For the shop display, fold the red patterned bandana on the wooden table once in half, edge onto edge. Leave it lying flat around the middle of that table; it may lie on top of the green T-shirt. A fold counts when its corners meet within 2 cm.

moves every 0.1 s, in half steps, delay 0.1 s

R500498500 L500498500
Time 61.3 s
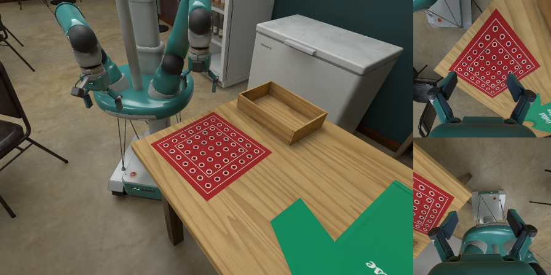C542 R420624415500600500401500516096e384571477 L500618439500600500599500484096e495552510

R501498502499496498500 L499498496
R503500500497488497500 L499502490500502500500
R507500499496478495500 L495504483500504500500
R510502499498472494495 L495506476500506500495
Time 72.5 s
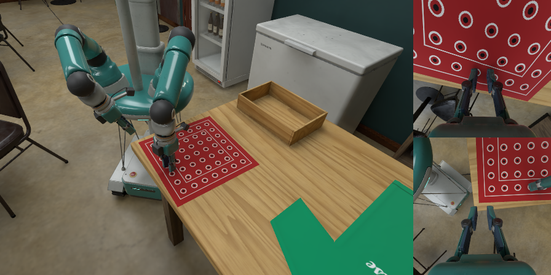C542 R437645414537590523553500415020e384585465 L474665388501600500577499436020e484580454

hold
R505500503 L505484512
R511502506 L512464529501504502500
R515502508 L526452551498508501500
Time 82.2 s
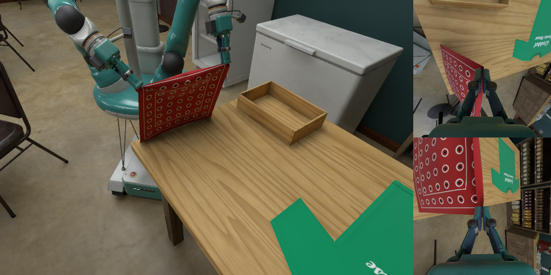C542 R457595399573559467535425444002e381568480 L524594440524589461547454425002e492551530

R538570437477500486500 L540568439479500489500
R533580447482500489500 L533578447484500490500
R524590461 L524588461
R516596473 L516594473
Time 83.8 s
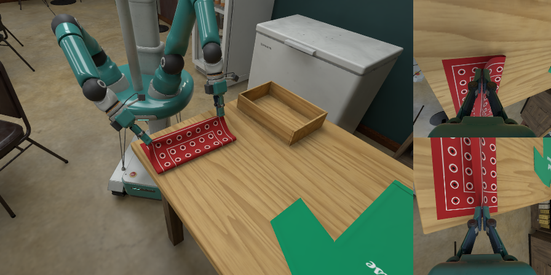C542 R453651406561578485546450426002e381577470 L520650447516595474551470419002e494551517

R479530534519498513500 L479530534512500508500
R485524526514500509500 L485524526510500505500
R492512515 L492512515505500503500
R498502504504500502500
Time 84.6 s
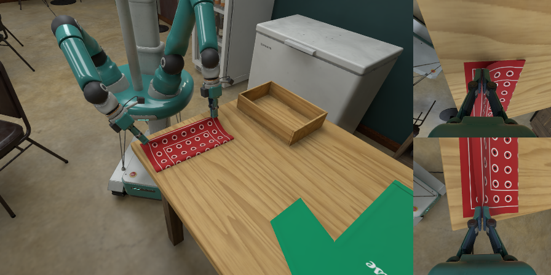C542 R448657412554584496549465421002e382578469 L516657454511598482552479417002e494551516

R493502514507500505500 L492506515
R489504518511500506500 L489508521501500502500
R487508519512498508500 L487508522504500502500
R489512518512498508500 L486512520504498502500
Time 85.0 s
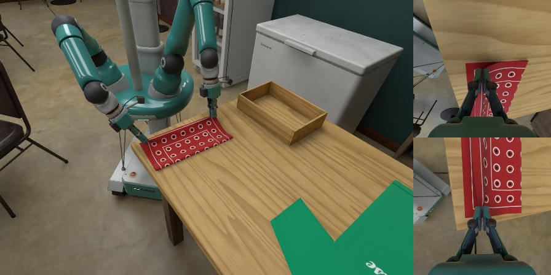C542 R447658415551586501551471419002e382579469 L514658457510598483552480417002e494551517

R490512516514500509500 L487516519504498502500
R492512515512500508500 L490516516503500503500
R495510512511498506500 L493514514503500503500
R495510510507498505500 L495514510
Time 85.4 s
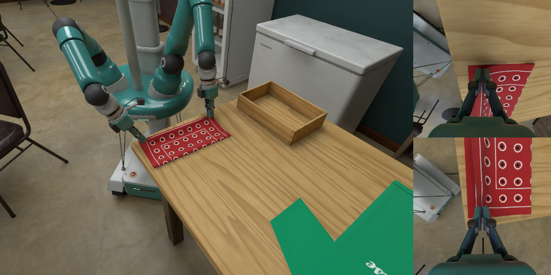C542 R445662418546588509553481417002e383581468 L511662460509599486553483417002e494551516

R495508507504500502518 L495512507501500502518
R498504504 L497506505500500500500
hold
hold
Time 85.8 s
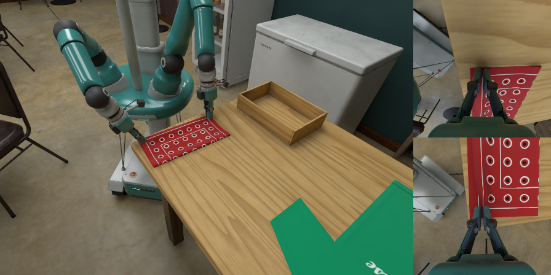C542 R444663419545589512553484417012e383581468 L511664462508599486553484417014e495552515

hold
hold
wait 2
R500500500508500506500 L502500499512500508500
R502502499515500511490 L503500497522500513490
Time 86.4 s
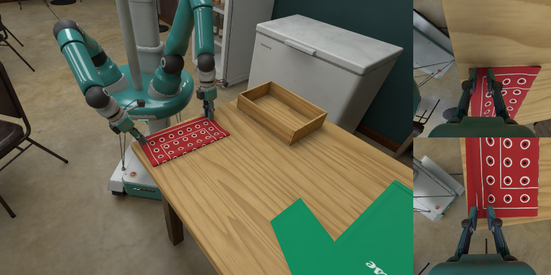C542 R444663419544589512553485417020e384582467 L511664462508599487553485417020e496552513

R503502497512500508490 L502500496516500510480
R500500500505500503490
hold
R501500502499500498494 L501498502
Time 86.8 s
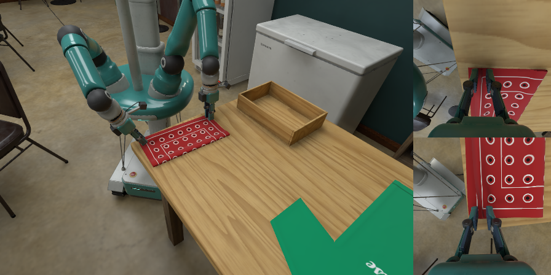C542 R444664419540590519554494416010e386585465 L511664461502600497554496416006e497553510

R500498500499500498495
R500498500500500500495
hold
R501498502 L500498500
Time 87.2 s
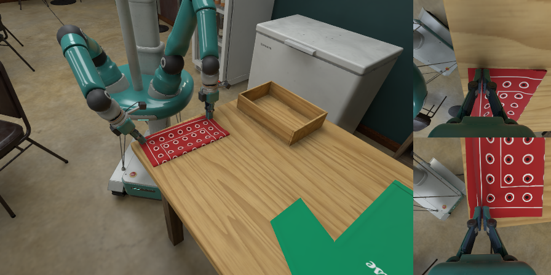C542 R444664419540590518554493416002e386585465 L511665461502600497554496416001e497553510

hold
hold
hold
hold
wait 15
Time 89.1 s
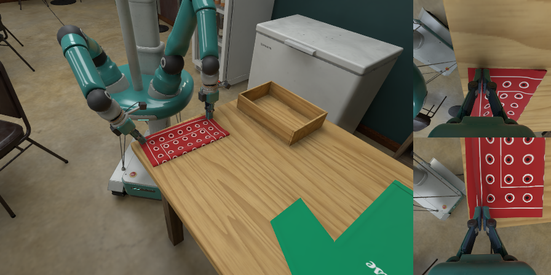C542 R444664419540590518554493416002e386585465 L511665461502600497554496416001e497553510

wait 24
R503492495496500498500 L505492496
R508484491493500495500 L508484491496500498500
R511478485489500494500 L510478484493500495500
R511476482488500492500 L511474482492500494500
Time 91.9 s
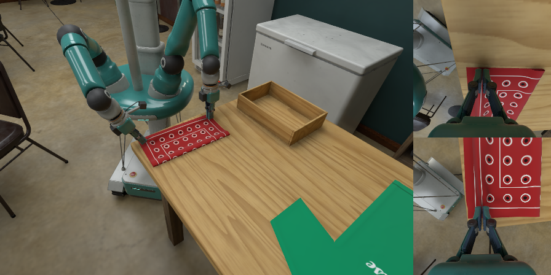C542 R445662418542589516554489416002e386584466 L512663460503600495554494416001e497553511

R511476482488500492500 L511476482493500495500
R508480485488500492500 L509480486493500498500
R506488492 L506486492496500498500
L503492497
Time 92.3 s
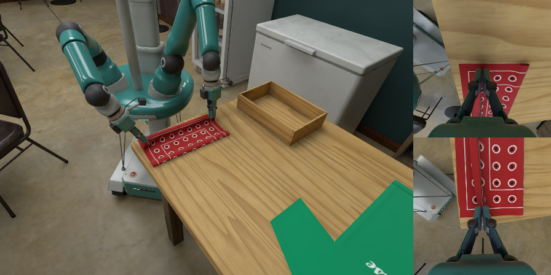C542 R447658414547588508553479418002e385582467 L514659456506599490554489416001e496552513

hold
hold
hold
hold
R505486493493500495500 L506488492496500498500
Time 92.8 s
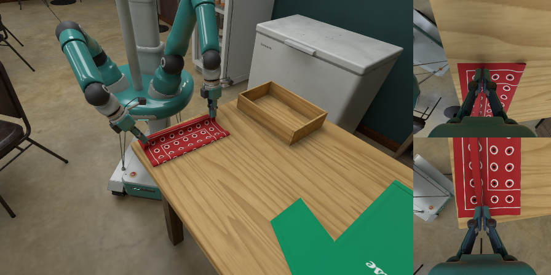C542 R448658414547588508553479418002e385582467 L514658456506599490553488416001e496552513

R510476484486500491500 L511476482492500494500
R515466474479502489500 L516464473488500492500
R521462469477502486500 L521458466485500492500
R524456463474500483500 L525452462484500490500
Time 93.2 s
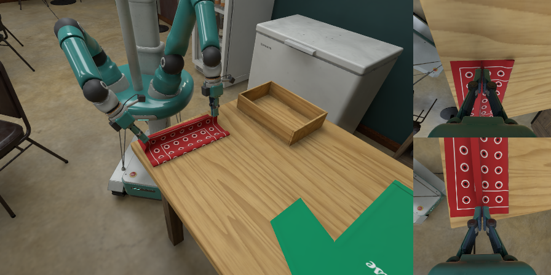C542 R451652409554584496550464421002e384579469 L517652451511598482553479418001e494551516

R525452459471500482500 L525448459482500489500
R527450458470500481500 L527448458482500489500
R528450459470500481500 L528448457482500489500
R527448458470500481500 L528448457482500489500
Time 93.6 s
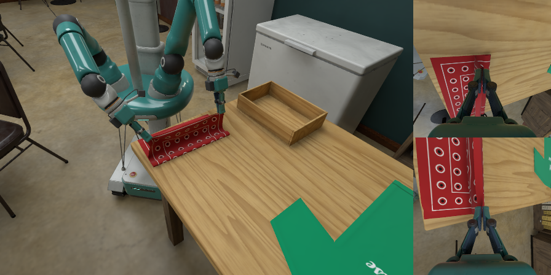C542 R456642400565574480544443431002e383578470 L523641442519594471551465421001e493551518

R527448458470500481500 L527448458482500489500
R527448458470500481500 L527446458482500489500
R527448458470500481500 L527446458482500489500
R525446459471500482500 L527446461482500489500
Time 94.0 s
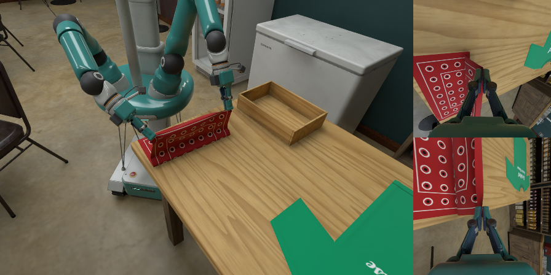C542 R462632391574558466535424446002e383578470 L529631433526588459547452426001e493551519

R524448463476500484500 L524448463484500490500
R520452472485500489500 L520450472
R513460481 L513460481497500497500
R500480503501500502500 L500482503500500500500
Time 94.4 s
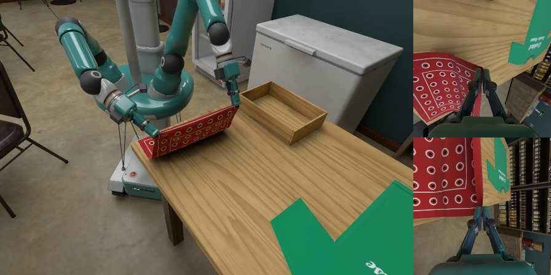C542 R466622385578548460529416455002e385580469 L533621426530583453545445430001e493551519

R486502523507502505500 L486504523504500502500
R478514538515500508500 L478516538508500506500
R475520541522500513500 L473522542512500508500
R472528543526500517500 L473530545516500510500
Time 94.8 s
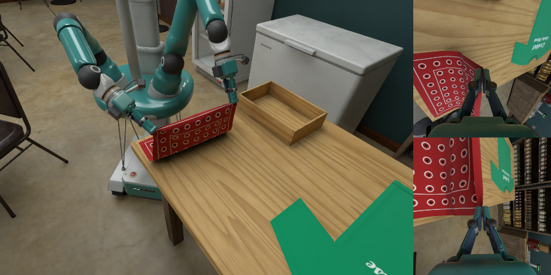C542 R462625391575556465533422447002e383576472 L529624433527587458547450427001e492551522

R470534548527500519500 L470536548518500511500
R470538550530500519500 L470540550519500513500
R470544550530500519500 L468544552519500513500
R468548549530500519500 L470548550519500513500
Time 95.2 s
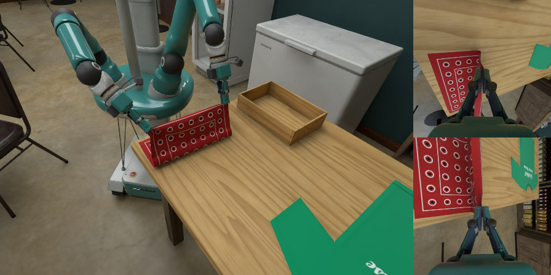C542 R456633401566572478543440432002e381573474 L523632443519593470550464421001e491550524

R468550549530500519500 L470552550518500511500
R471554549530500519500 L468556549518500511500
R473558548530500519500 L470558548518500511500
R473556542526500517500 L474558544516500510500
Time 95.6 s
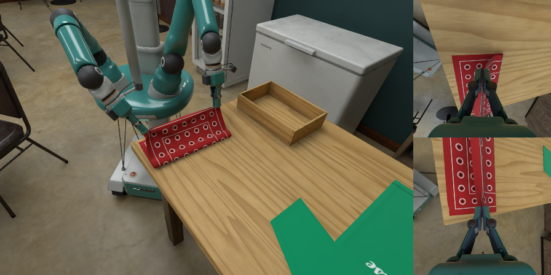C542 R449645411555583495549462421002e381574473 L516645453511598482553478418001e491550523

R476552537523498514500 L476552537514500509500
R481544530518498511500 L481544530512500508500
R487536522514500509500 L486536523510500505500
R493520514 L492518512
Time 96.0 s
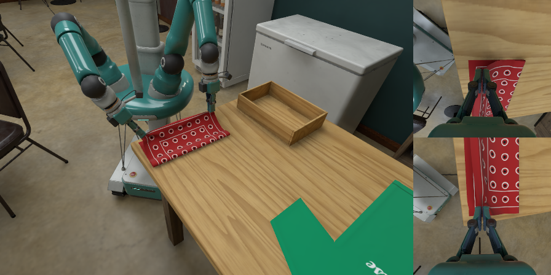C542 R445655418548588506552477418002e382577470 L512655460506599490553489416001e493551518

R497506505503500503500 L497504505501500502500
hold
hold
hold
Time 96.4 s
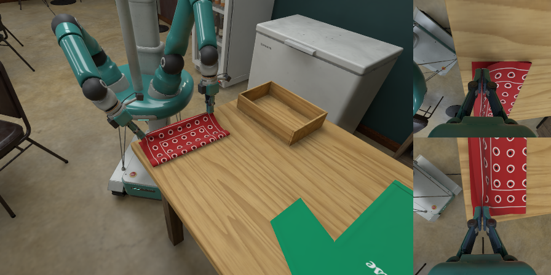C542 R445656418547588507552479417002e382578470 L511656460506599491553489416001e493551518

hold
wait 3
R497506508504500502500 L497508508
R493514514505500503500 L490518516501500502500
R492522515507500505500 L489528518
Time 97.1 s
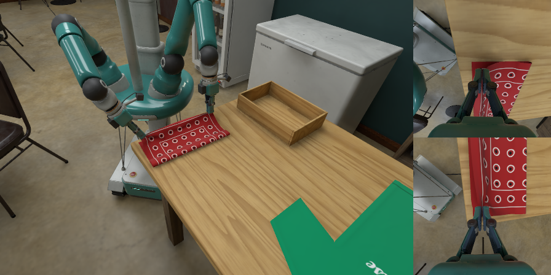C542 R444657419546588509552481417002e382578470 L511657461505599491553489416001e493551518

R492524512507500505500 L492530515503500500500
R494524508505500503500 L494528511
R497518505503500500518 L495520507501500502518
hold
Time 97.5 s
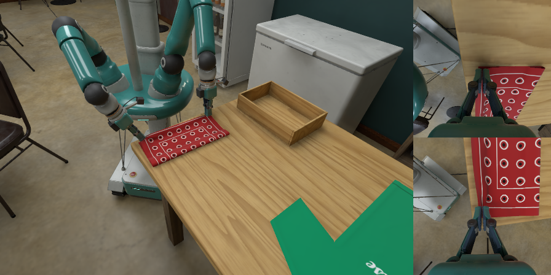C542 R443663421544589512553486416002e382580468 L509664464505600493554491416001e495552515

R500500503 L500500503
hold
L500498500
hold
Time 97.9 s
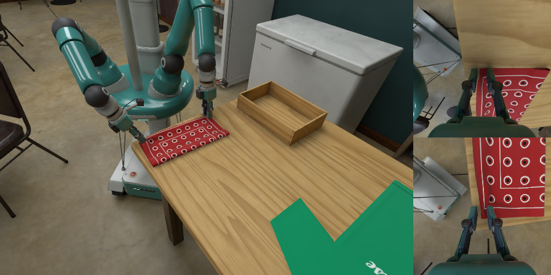C542 R443663422544589513553486416020e382580468 L509664464504600493554491416020e495552514

hold
hold
R490480498501500502500 L499482498500502500500
R483464496 L495466494500506500503
R478458496501502502500 L491460489500516497500
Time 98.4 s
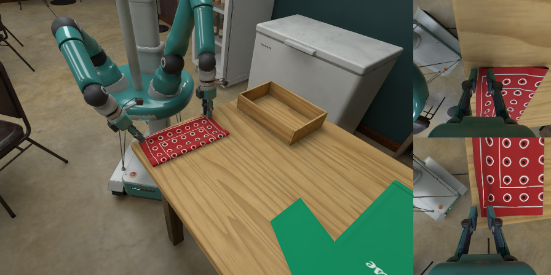C542 R441660421544589513553486416020e381578469 L509661463504600493552491415020e494551517

R477464498501504502500 L488466486502528496505
R477464498504506502500 L484472479503534497500
R475462498504506502500 L478474474503536497503
R472458498504506502500 L474476470500536497500
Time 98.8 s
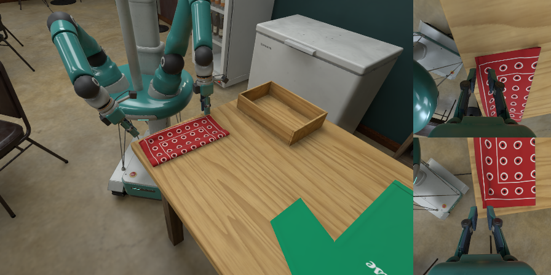C542 R436652420543589513550489414020e377575471 L505655459505600493531492405028e494551518

R470460502504506502500 L472478468500538497503
R469460504505508503500 L470482465503538497500
R469462504505508503500 L469488461503536497503
R466462503505508503500 L467492460502536499500
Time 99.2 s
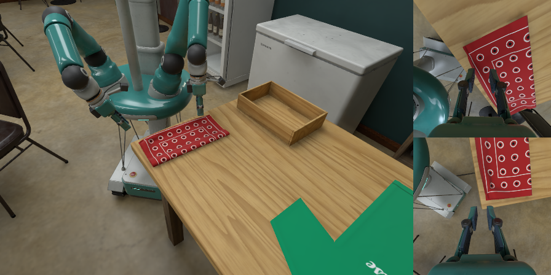C542 R429644421542589514545492411020e373572474 L499651451506600493504493400034e495552514

R464462505505508503500 L466494461502538499503
R463462506505508503500 L466496461500538497500
R461462507505508503500 L466500461502536496500
R460462509504506502500 L467504462502536496500
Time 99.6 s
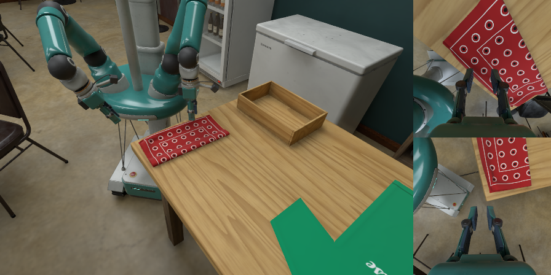C542 R421637422541590515540497408020e369569477 L492651443506600493477495403037e496553506

R458462507504506502500 L470508463500536497503
R457462508504504502500 L471510467502538499500
R457464511504504502500 L474512470502538499500
R461468510501502502500 L476516473500536497500
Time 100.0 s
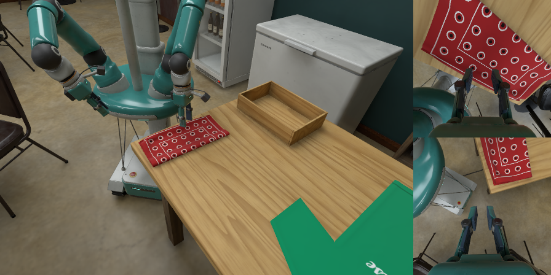C542 R412629424541590516536500407020e364566481 L485654435506600493451497413040e495554497

R468474509 L480520477502536496500
R481484506 L486520483502534496500
L492520488502530499500
L495518494500522500500
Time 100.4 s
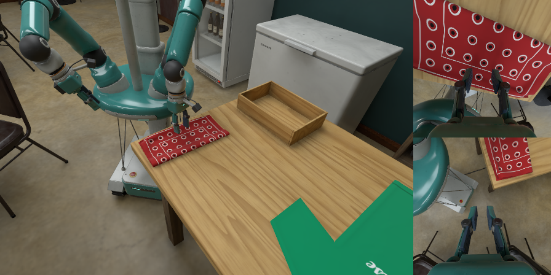C542 R407626425541590516536500407020e361564483 L482658431507599493431500428040e494556491

L497516497500514500500
L500508500
R500496500 L501502502500502500500
L500498503
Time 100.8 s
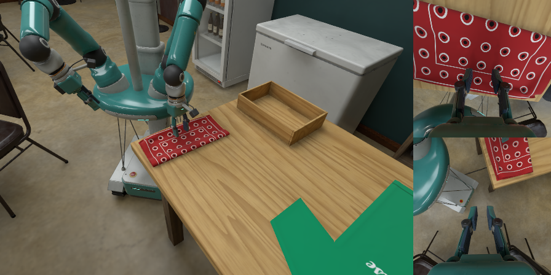C542 R408626425541590516536500407020e361564483 L482661431507599492426500432040e494557489

hold
L498498501
L498506501
L498512501
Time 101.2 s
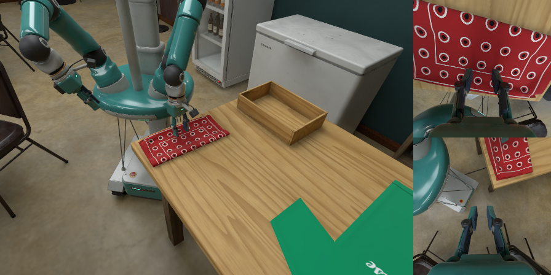C542 R408626425541590516536500407020e361564483 L482662431507599492426500433040e494557488

hold
L500504500
L500502500
L501502502
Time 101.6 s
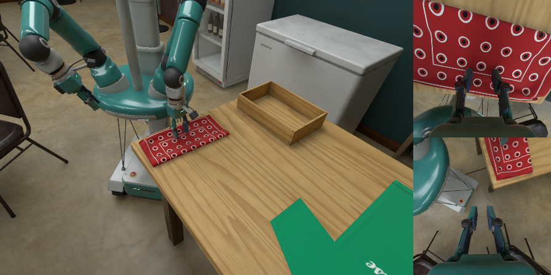C542 R408626425541590516536500407020e361564483 L481664431507599492426500432040e494558487

L501500502
hold
L500500500
hold
L507498496499500498500
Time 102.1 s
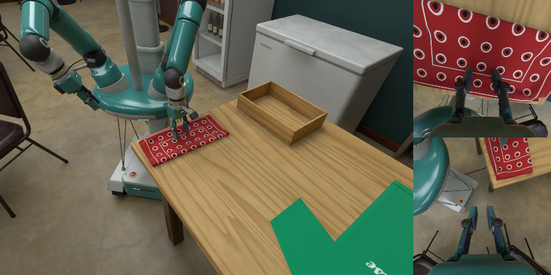C542 R408626425541590516536500407020e361564483 L482664431507599492426500432040e494558487

L516498491497500497500
L524500485497500497500
L527500482497500497500
L527498482497500497500
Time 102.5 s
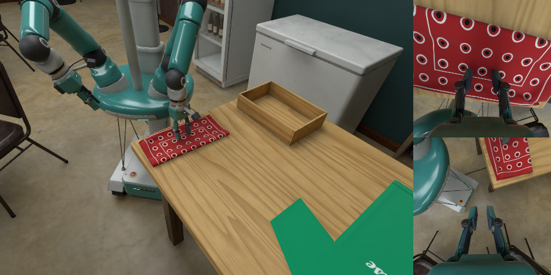C542 R408626425541590516536500407020e361564483 L485664429508599491426500432040e495559485

L524498485496498498500
L516498491
L506498498499500498500
hold
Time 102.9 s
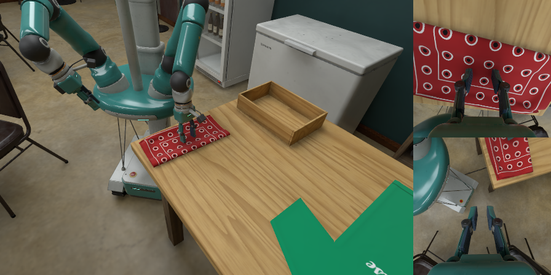C542 R408626425541590516536500407020e361564483 L489665426509599489427500432040e495559485

hold
hold
L495492504
L490488506501500502500
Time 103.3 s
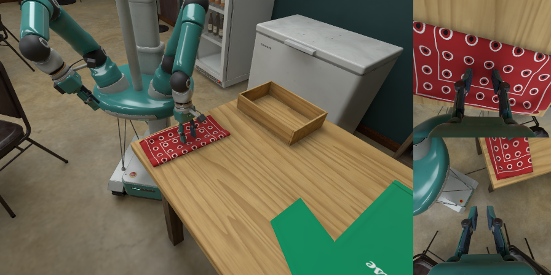C542 R408626425541590516536500407020e361564483 L489664426510599489427500432040e495559485

L479490513503500503500
L472494519503502503500
L472498522503502503500
L478500517503500503500
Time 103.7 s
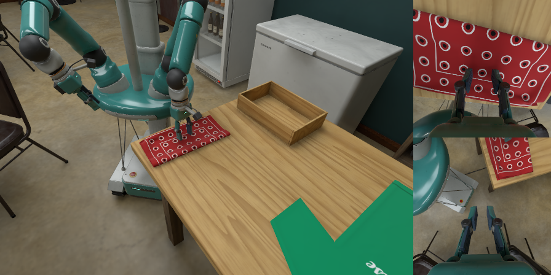C542 R408626425541590516536500407020e361564483 L484663429508599491426500433040e494558487

L489500509
hold
L498498501
hold
L500500500
L501504502
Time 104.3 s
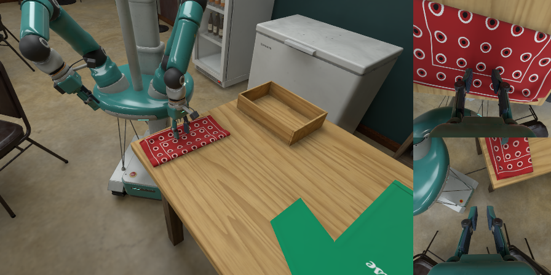C542 R408626425541590516536500407020e361564483 L482664430507599492426500432040e494558487

L501508502
L501510502
L500508500
hold
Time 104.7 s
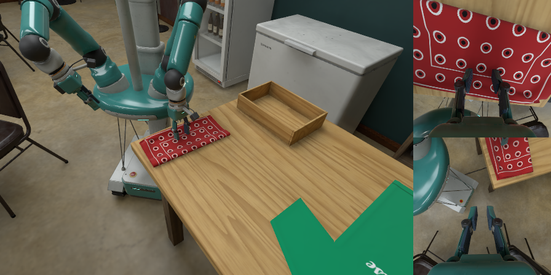C542 R408626425541590516536500407020e361564483 L482665431507599492426500432040e494558486

L502506499
L509504495
L518504487499500498500
L527504482496500495500
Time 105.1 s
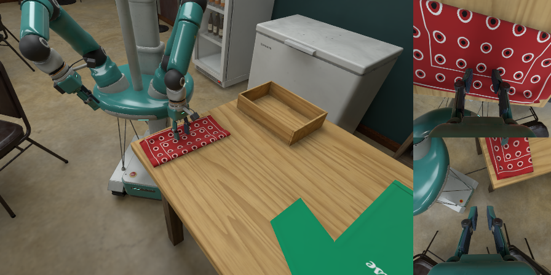C542 R407626425541590516536500407020e361564483 L483665430507599492426500432040e494559485

L533504480496500495500
L534504478496498495500
L530504479496498495500
L519504489
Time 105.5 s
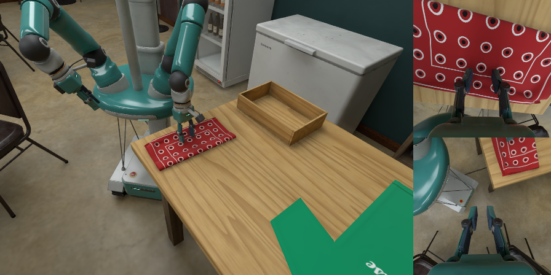C542 R408626425541590516536500407020e361564483 L489665426510599489427500432040e496560484

hold
L503504500
hold
L504504499
L512504492499500498500
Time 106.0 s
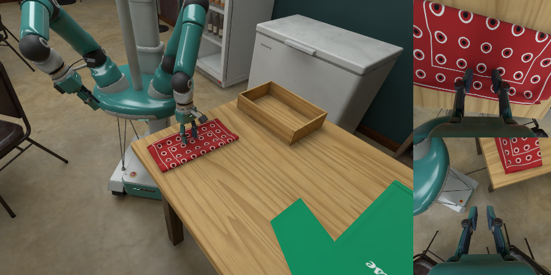C542 R408626425541590516536500407020e361564483 L491665425511599488427500432040e496560484

L524504485497500497500
L537504476496500495500
L547504469495500494500
L558504463493498492500
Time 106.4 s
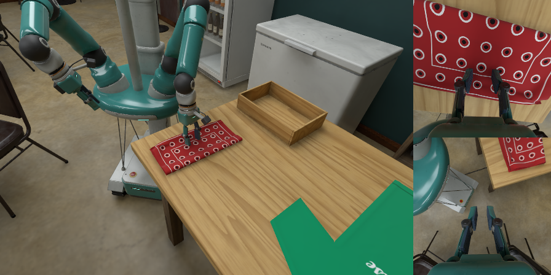C542 R407626425541590516536500407020e361564483 L496665421512598486427500432040e497561483

L565502456492498491500
L570500452492498491500
L573500452491498492500
L574498451489498491500
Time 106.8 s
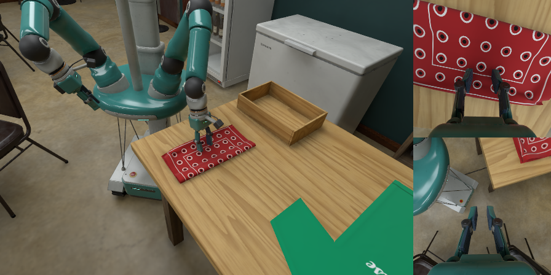C542 R408626425541590516536500407020e361564483 L509664412518597482428500431040e500565479

L574496451491498489500
L573494450491498489500
L571492451488500489500
L571490454487500488500
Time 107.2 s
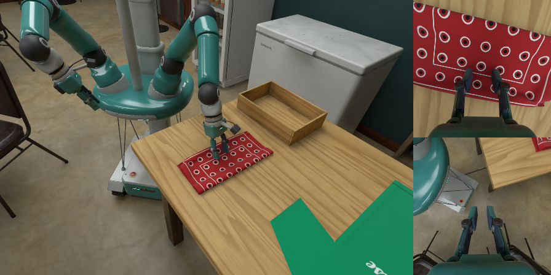C542 R408626425541590516536500407020e361564483 L525664401524594476429500430040e504570474

L571492454487498488500
L571496451487498488500
L573500450488498486500
L574502451488498486500
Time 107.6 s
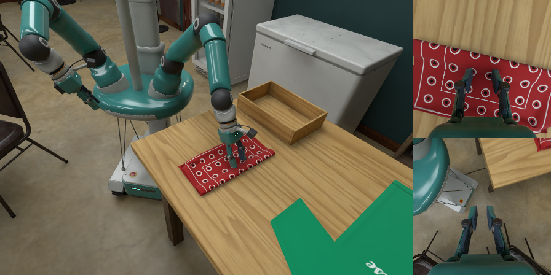C542 R408626425541590516536500407020e361564483 L540664391532589468430500429040e507576469

L573502450485498486500
L568498454485498486500
L561490460487498488500
L550484469489500488500
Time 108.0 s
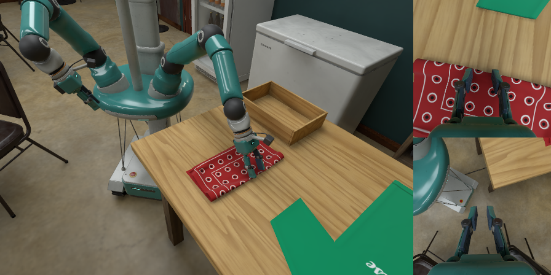C542 R408626425541590516536500407020e361564483 L555664381541582461431500428040e511584464

L543482476491500489500
L535488483493500492500
L528494486493500495500
L515498492
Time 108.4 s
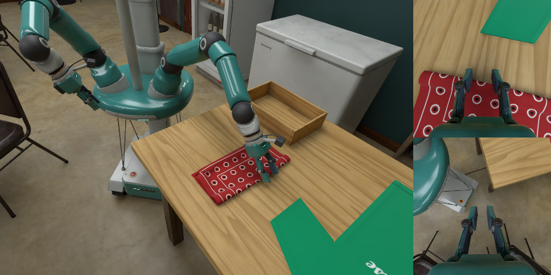C542 R408626425541590516536500407020e361564483 L563662376546578456431500428040e512588463

hold
hold
L500496500
hold
L501494502
